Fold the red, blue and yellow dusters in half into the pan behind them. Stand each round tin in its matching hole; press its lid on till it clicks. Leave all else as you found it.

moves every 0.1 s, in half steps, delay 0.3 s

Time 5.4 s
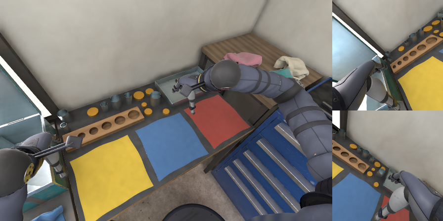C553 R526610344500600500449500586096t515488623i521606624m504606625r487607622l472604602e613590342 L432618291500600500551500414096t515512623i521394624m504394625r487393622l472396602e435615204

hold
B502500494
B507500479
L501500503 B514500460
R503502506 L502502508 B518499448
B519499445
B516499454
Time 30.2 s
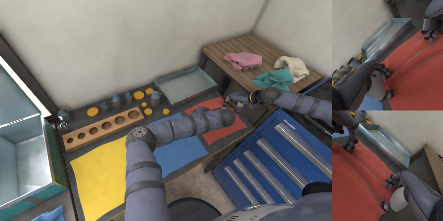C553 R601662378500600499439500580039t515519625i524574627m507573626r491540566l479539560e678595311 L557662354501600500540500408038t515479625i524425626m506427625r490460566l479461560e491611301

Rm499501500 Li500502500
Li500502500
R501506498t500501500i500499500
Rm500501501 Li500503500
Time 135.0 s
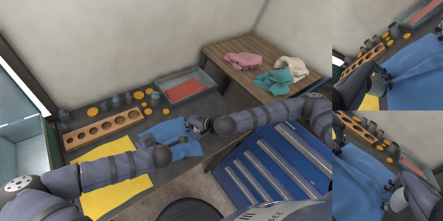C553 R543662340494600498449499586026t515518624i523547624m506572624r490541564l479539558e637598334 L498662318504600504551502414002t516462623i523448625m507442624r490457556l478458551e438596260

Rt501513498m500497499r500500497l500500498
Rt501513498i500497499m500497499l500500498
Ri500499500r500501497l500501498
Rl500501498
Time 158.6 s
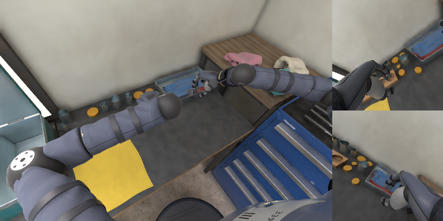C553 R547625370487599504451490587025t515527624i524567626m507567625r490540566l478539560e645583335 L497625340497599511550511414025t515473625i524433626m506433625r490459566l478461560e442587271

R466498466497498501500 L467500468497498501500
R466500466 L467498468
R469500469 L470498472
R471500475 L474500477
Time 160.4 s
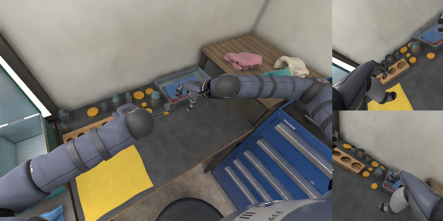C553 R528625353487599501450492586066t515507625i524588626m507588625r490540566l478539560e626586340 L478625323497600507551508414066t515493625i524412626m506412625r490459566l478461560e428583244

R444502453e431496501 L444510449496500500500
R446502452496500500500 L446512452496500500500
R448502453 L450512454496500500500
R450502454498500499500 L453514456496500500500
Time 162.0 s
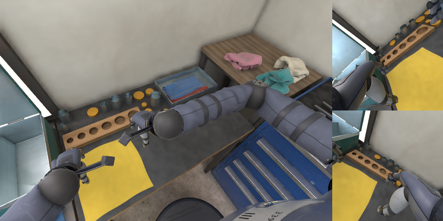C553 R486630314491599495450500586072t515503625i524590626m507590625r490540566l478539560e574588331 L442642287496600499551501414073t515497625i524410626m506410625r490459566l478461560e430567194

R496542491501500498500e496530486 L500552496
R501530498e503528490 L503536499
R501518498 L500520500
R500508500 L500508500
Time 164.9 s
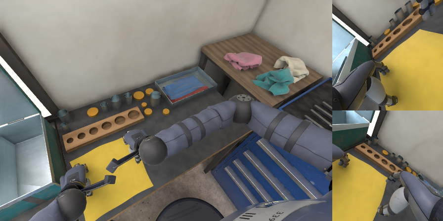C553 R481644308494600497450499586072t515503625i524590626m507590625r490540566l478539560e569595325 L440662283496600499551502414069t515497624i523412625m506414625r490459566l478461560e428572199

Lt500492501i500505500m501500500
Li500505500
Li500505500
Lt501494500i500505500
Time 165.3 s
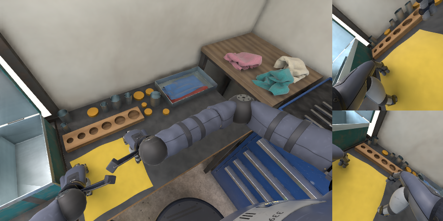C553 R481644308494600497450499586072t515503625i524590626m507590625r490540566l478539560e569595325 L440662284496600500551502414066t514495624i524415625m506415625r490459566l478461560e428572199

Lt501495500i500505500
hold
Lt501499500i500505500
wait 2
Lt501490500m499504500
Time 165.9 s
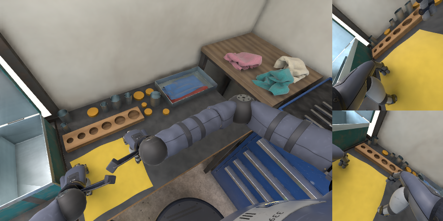C553 R481644308494600497450499586072t515503625i524590626m507590625r490540566l478539560e569595325 L440662283496600499551502414064t514495624i524417625m507415625r490459566l478461560e428572199

Lt501481499i499508500m499508499r500500497l501500497
Lt502473497i499512499m499512498
Lt502474497i499513499m500510498r500500497
Lt502479496i499515498m500510498r500500497l501500497
L500508496t501487497i499517498m500509499
Lt501491498i499517498m500508499r500500497
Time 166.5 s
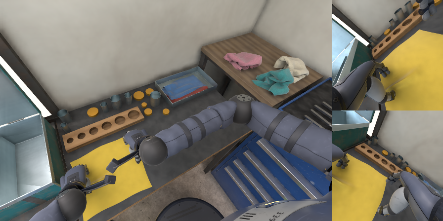C553 R481644308494600497450499586072t515503625i524590626m507590625r490540566l478539560e569595325 L440662284496600500551502414035t516473622i523421625m506426623r490460563l479461557e428572199

Lt500493499i499516498m500507500r500500497l500500498
R500500500 Lt500494499i499514498m500506500l500500498
Lt500495499i499512498m500506500r499499498l500499498
Lt500495499i499513498m500506499r499499498
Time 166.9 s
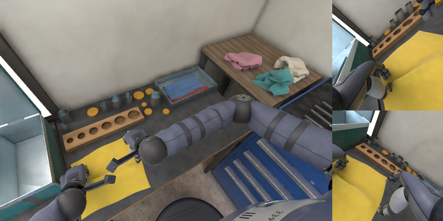C553 R481644308494600497450499586072t515503625i524590626m507590625r490540566l478539560e569595325 L440662284496600500551502414011t517460620i523432625m506436622r491460559l479461554e428572199

Lt500495499i499512497m500505499l500499499
Lt500495499i499511497m500504499r500499499l500499499
Lt500495498i499510497m500504499
Li499509498m500504500r500498499l500499499
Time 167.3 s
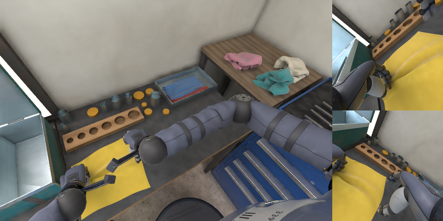C553 R481644308494600497450499586072t515503625i524590626m507590625r490540566l478539560e569595325 L440662284496600500551502414000t517454619i523440624m506443622r490459557l479460552e428572199

Lt500496499
Lt501495499i499509498m500504499
Lt501494498i499509497m500504498
L503506495i499510497
L503500495t500499500i499505498m499500500r500501502l500501501
L503494495t499511503i500497500m500493502r500501504l501501503
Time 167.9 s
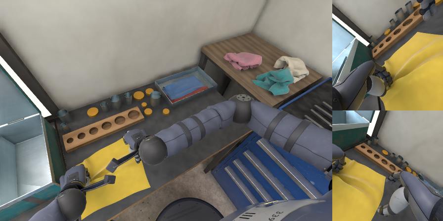C553 R481644308494600497450499586072t515503625i524590626m507590625r490540566l478539560e569595325 L440662284496600500551502414000t517452619i523444624m506447622r490457556l478458551e428572199

L502484496t499518505i501491501m500489503r500503507l501502507
L501474498t499518504i501490501m501489503r500502508l500501505
L500476500
L500482500r500500502l500500502
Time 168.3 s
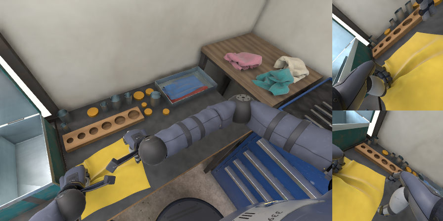C553 R481644308494600497450499586072t515503625i524590626m507590625r490540566l478539560e569596325 L440661283496600499551501414004t516461622i523442625m506441624r490459560l479460554e428571198

Lr500500501
L500496500
Ll501500501
hold
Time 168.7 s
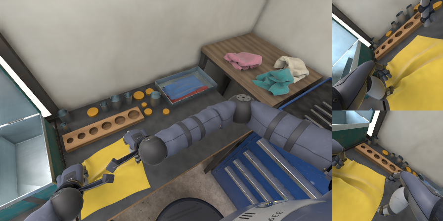C553 R481644308494600497450499586072t515503625i524590626m507590625r490540566l478539560e569595325 L440657283496600499551501414022t515472624i524435625m507434625r490460565l478461558e429569196

hold
Lt500505500i500495500m500495500
Lt500513500i500487500m500487500
Lt500521500i500479500m500480500
Lt500519500i500481500m500481500
hold
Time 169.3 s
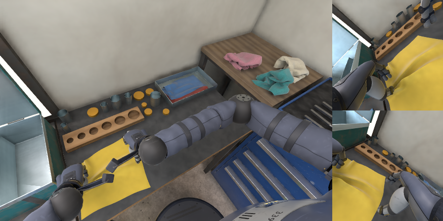C553 R481644308494600497450499586072t515503625i524590626m507590625r490540566l478539560e569595325 L440657283496600499551501414028t515474624i524432625m507432625r490460566l479461559e429569196

hold
hold
hold
hold
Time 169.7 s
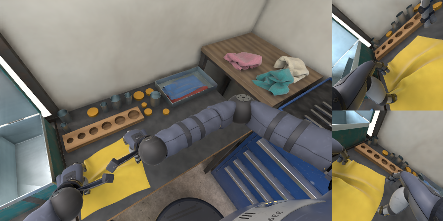C553 R481644308494600497450499586072t515503625i524590626m507590625r490540566l478539560e569595325 L440657283496600499551501414069t515495624i524411625m507411626r490460566l479461559e429569196

hold
L501502498t500489500i500508500m500508500
L502504496t500486500i500512500m500512500
L501506494498500499500i500512500m500512500
L502506492t500496500i500501500m500502499
L502510492t501488498i499505499m500505498r500499498l500500499
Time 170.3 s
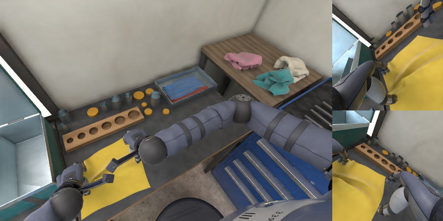C553 R481644308494600497450499586072t515503625i524590626m507590625r490540566l478539560e569595325 L440657282496600499551501414051t515485624i524420625m507419626r490460566l479461559e429569196

L501512494t500500501i500502500m500502500r500499500l500500501
L500514496t500492499i499507499m500507499r500500499l500500499
L502514496t499505501i500500501m500500501r500500501l500500501
L501512498i500499500
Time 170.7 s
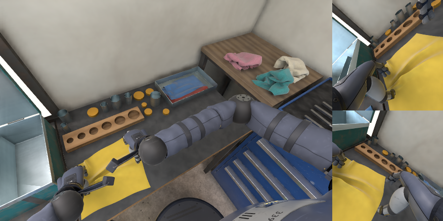C553 R481644308494600497450499586072t515503625i524590626m507590625r490540566l478539560e569595325 L440660281497600498551500414040t515479624i524424625m507424625r490459565l479461559e429569196

L501512498
L501508498t500502500
L501506498
hold
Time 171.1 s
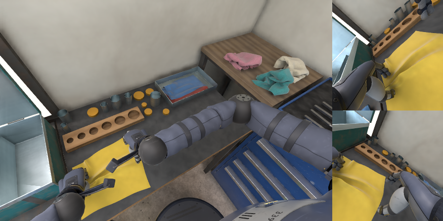C553 R481644308494600497450499586072t515503625i524590626m507590625r490540566l478539560e569595325 L441662280497600498551500414042t515481624i523425625m507424625r490460566l479461560e429570197

hold
Lt501501500
Lt501493500i501507500m500507500
L500506496t501489500i500511500m500512500
L503506495t500489500i500511500
L504506493t500497499i500504499m500502499
L505508491t501486496i499511497m499505497r500500498l500500498
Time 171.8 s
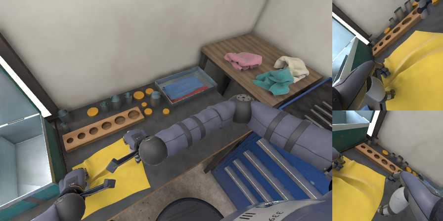C553 R481644308494600497450499586072t515503625i524590626m507590625r490540566l478539560e569595325 L440662281496600499551501414038t515479624i524426625m507427625r490460566l479461560e429570197

L506508489t502477492i498517496m499510496r500500497
L506506489t502475491i498519496m499512496l501500497
L505504491t502484494r500500497
L504504493t501492497m500506498r500500497l501499498
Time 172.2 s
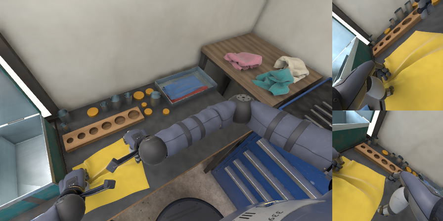C553 R481644308494600497450499586072t515503625i524590626m507590625r490540566l478539560e569596325 L441662280496600499551501414019t516467622i524429625m506436623r490460565l479460559e429570197

L504504493t500496499i499506499m500505499l500500498
Lt499499500m500503500r500500497l500500498
Lt498503502i500504500m500501501l500500498
Lt498505503i500503500r500499497l500499498
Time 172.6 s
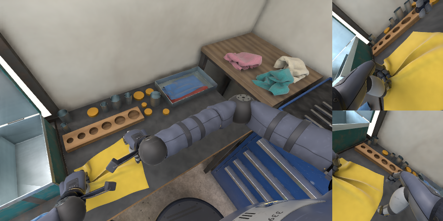C553 R481644308494600497450499586072t515503625i524590626m507590625r490540566l478539560e569595325 L441662279496600499551501414000t518454619i523439624m506442622r490460561l479460556e429569196

Lt498506503i500502500m501500501l500499498
Lt499506503m501500501
Lt499505502i500501500r499499500
Lr499499502l500500501
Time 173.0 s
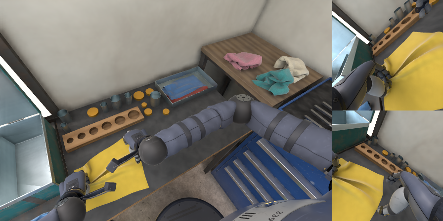C553 R481644308494600497450499586072t515503625i524590626m507590625r490540566l478539560e569595325 L441662279496600499551501414001t517457621i523439625m506443624r490459558l479459553e429569196

Lt499505501m500499500r500500503l500501503
Lr500501503
L504504497t499505502m500499501r500501503l501501503
L504502497t499505502r500500503
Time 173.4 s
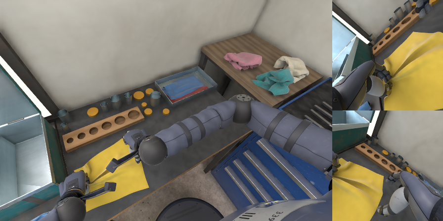C553 R481644308494600497450499586072t515503625i524590626m507590625r490540566l478539560e569595325 L441662278496600499551501414004t516459622i523439625m506442624r490458559l478459553e429569196

L504496497r500500502l501500502
L501488498498502499500r500500502
L499480502l500500501
L498472504l500500501
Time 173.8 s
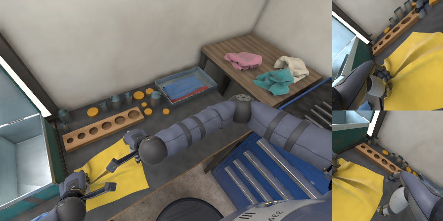C553 R481644308494600497450499586072t515503625i524590626m507590625r490540566l478539560e569596325 L442662278497600499551501414006t515462623i523439625m506442625r490459563l479460556e429569196

L501476503t500504500i501498500m500496500r500500502l500500502
L502488501t500505500i501497501m500495500
Lm500496500
Ll500501501
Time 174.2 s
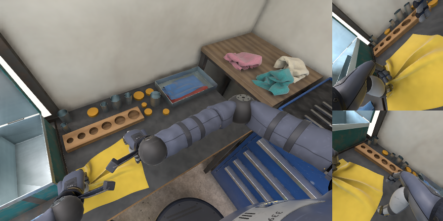C553 R481644308494600497450499586072t515503625i524590626m507590625r490540566l478539560e569595325 L442657279497600498551500414011t515466624i523440625m506441625r490459564l479460558e430567194

hold
L500496500499500502500t500507500i500493500m500493500
L502486501498500504500t500513500i500487500m500487500
L504482502498500504500m500488500
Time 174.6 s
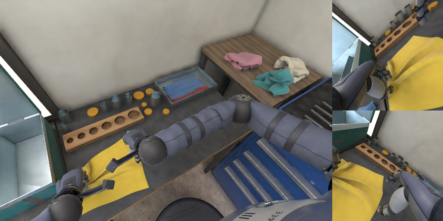C553 R481644308494600497450499586072t515503625i524590626m507590625r490540566l478539560e569595325 L442657279497600498551500414018t515470624i524437626m506437625r490459566l479461560e430567194

L504486502498500504500
hold
L501498503
hold
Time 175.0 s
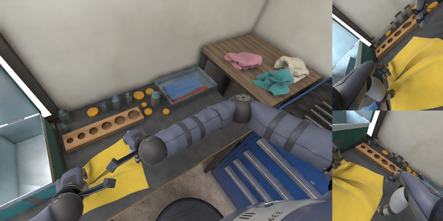C553 R481644308494600497450499586072t515503625i524590626m507590625r490540566l478539560e569595325 L442654279494600496551500414043t515482624i524424626m506424625r490459566l479461560e430566193

hold
hold
L502502496t500505500i500495499m500496500
L503504490e502504492
L506510485i500496500
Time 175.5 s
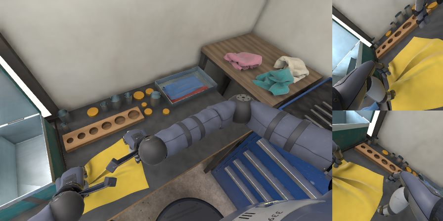C553 R481644308494600497450499586072t515503625i524590626m507590625r490540566l478539560e569595325 L442654279494600496551500414044t515483624i524424626m506423625r490459566l479461560e430567194

L509514484
L508522486502500501500
L502528492
L500528496
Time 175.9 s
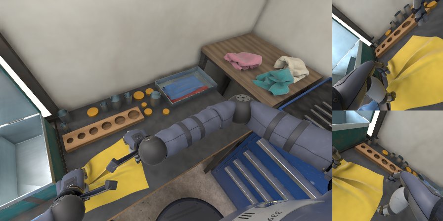C553 R481644308494600497450499586072t515503625i524590626m507590625r490540566l478539560e569596325 L443656276494600496551500414053t515487624i524419625m506420625r490459566l479461560e430567192

L499526497
L501518498
L503512499
L501508498
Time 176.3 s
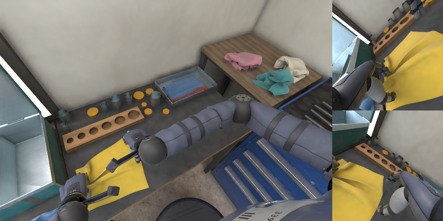C553 R481644308494600497450499586072t515503625i524590626m507590625r490540566l478539560e569596325 L443662275494600497551501414053t514487624i524419626m506420625r490459566l479461560e430568194

Lt501500500
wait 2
Lt501509500i500492500m500492500
Lt502519500i500481499m500483500
Lt502530497i500470497m500476500
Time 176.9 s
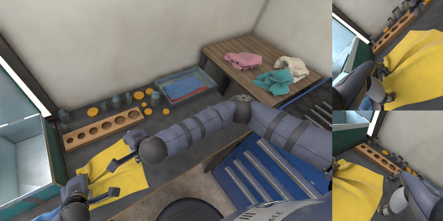C553 R481644308494600497450499586072t515503625i524590626m507590625r490540566l478539560e569596325 L443662275493600498551502414053t514488624i524419625m506420625r490459566l479461560e429569195

Lt503531494i500470494
Lt503524493i500489498m500489500
Lt501509496i500503501m500489499
Lt499495502i500505502m500488499
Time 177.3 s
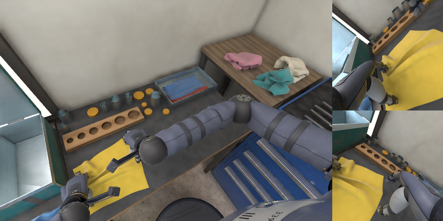C553 R481644308494600497450499586072t515503625i524590626m507590625r490540566l478539560e569596325 L443662275494600498550501414096t516512623i524390623m506403626r490459566l479461560e429569195

Lt498492504m500488499
Lt498492504m500489499
Lm500490499
Lm500493499
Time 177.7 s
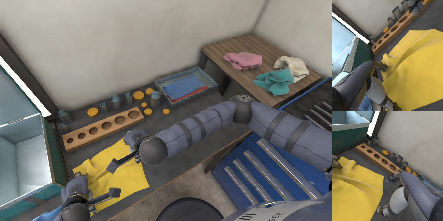C553 R481644308494600497450499586072t515503625i524590626m507590625r490540566l478539560e569596325 L444662275493600498551502414096t516515622i523394624m506395625r490459566l479461560e429569195

hold
Lt499497501m500497499
Lm500499500
Lm501501500
Lt499496501m501502500
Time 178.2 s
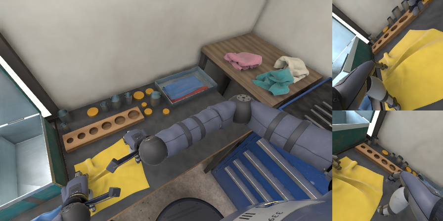C553 R481644308494600497450499586072t515503625i524590626m507590625r490540566l478539560e569596325 L444663275494600497551501414096t515514622i523394624m506389625r490459566l479461560e429569195

Lm501502500
Li501500500m500503500
Lm500504501
Lt500496501
L498504499m500505501
hold
Lt500498500m500505501
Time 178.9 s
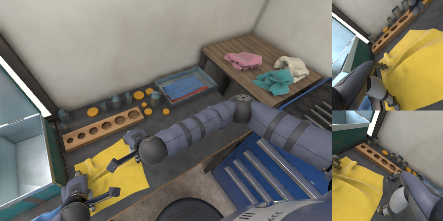C553 R481644308494600497450499586072t515503625i524590626m507590625r490540566l478539560e569596325 L443663275494600497551501414096t515512622i524394624m506390624r490459566l479461560e429569195

L496504498t499500500m500506502
Lt499503499
Lt499504499m500506502
Lm500506502
Lt500501500i499500500m500506501
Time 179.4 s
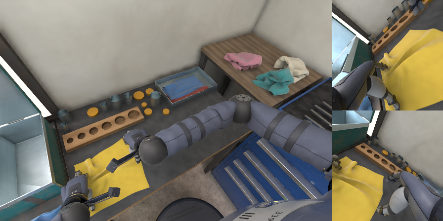C553 R481644308494600497450499586072t515503625i524590626m507590625r490540566l478539560e569596325 L443663275493600498550502414096t515512622i524394624m507392625r490459566l479461560e429569195

Lt501498501
Lt501497502m499506501
hold
hold
hold
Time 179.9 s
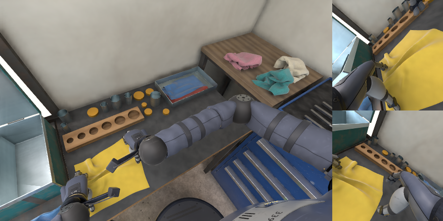C553 R481644308494600497450499586072t515503625i524590626m507590625r490540566l478539560e569596325 L443663275493600498550502414096t515514622i523394624m507393625r490459566l479461560e429569195

L500504496497498501500t501497501m499507501
L501502494501498503500
L502500492504500505500t501497501
L505498491507500508500
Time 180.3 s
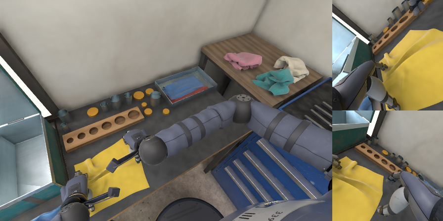C553 R481644308494600497450499586072t515503625i524590626m507590625r490540566l478539560e569596325 L443663275493600498550502414096t515514622i523394624m507393625r490459566l479461560e429569195

L506496489508500511500m500497499
L506498489507500508500m500495499
L507500488m500495499
L508502486t500503499
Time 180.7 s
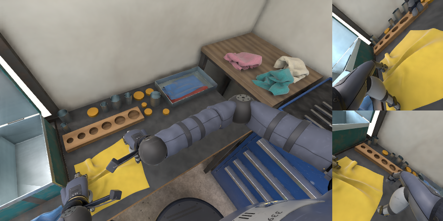C553 R481644308494600497450499586072t515503625i524590626m507590625r490540566l478539560e569596325 L444662274488599502550507414096t515510624i523394624m506399626r490459566l479461560e430569194

L508504486t501505498
L509504484t501507497
L511502483t501507497
L511502483t501507498
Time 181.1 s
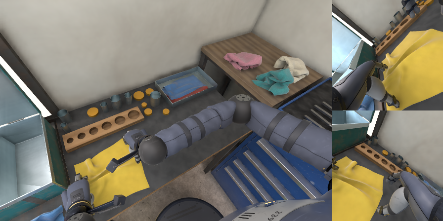C553 R481644308494600497450499586072t515503625i524590626m507590625r490540566l478539560e569596325 L445661272486599504550510414096t515507624i523394624m506394625r490459566l479461560e430568193

L510500485t501506499
L508500486t501503500
L506500489t500498501
Lt499496501
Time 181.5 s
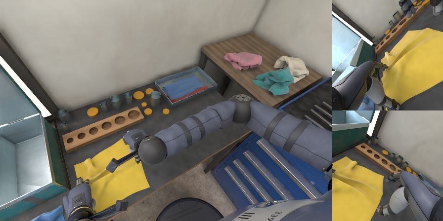C553 R481644308494600497450499586072t515503625i524590626m507590625r490540566l478539560e569596325 L447661269486599504550510414096t516514622i523394624m506394625r490459566l479461560e430567192

L501500498
hold
Lt499498501
hold
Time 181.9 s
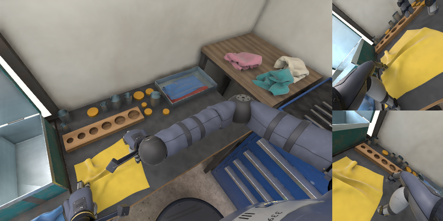C553 R481644308494600497450499586072t515503625i524590626m507590625r490540566l478539560e569596325 L448662267486599504550511414096t516514622i523394624m506394625r490459566l479461560e431566192

Rt500504500i500497500m500496500 Lt499491501i500507501m500505500
R500504500t500510500i500491500m500495500 L500496500t500486501i500514501m500512500
R499508497500498500500t500504500i500491500m500495500e503516495 L500494500t500489501i500514501m500512500
R499514497501498498500t500504500i500496500m500495500e501524489 L501490503501500498500t501487500i500511500m500512500
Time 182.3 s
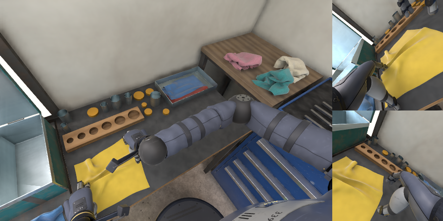C553 R481644308494600497450499586072t515503625i524590626m507590625r490540566l478539560e569596325 L448662267486599504550510414096t515512623i523395624m506394625r490459566l479461560e431566192

R499518497t500499500m500499500e498524487 L501486503500500496500t500488500i500511500m500512500
R498524495503498499500t500507500i500497500m500497500r500500499l501500499e497518489 L498482504498500495500t500498500i500499500m500501500
R497528494504498497500t500502500i500498500m500497500r500501500l501500500e497526485 L498480504t500489500i500505500m500505500r500500499l500499499
R498528495t500505500i500497500m500496500r500501500e500536479 L498480504499500497500t500497500r500501500
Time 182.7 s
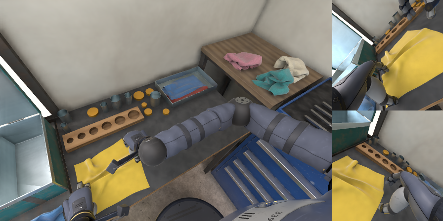C553 R481646307495600497449500586058t515510625i524582626m507584625r490540566l478539560e569600323 L448660267487599504550510414071t515496624i523411626m506409625r490459566l479461560e431565190

R500528496t500499500i500501500m500499500r500500501e502532483 L498482504497500496500t500496500i500503500m500505500
R499528497i500501500e501520489 L499482506499500497500t500498500i500501500r500500501l501500500
R499530497t500499500e503526486 L498484508499500497500t501486498i500506499m500507499r500499498l501500499
R499530497e506534481 L495484509499500497500t500501500i500501500m500502500r500500501l500500501
